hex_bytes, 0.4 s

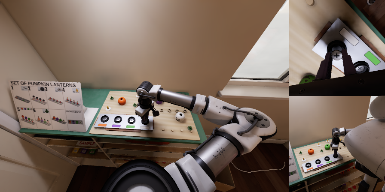R 5 509 346, 1 100 0, -63 0 -78, 23. Base. Camera 1451, 0 68 73, 100 0 0

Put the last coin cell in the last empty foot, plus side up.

804806863800800800E1F800800800
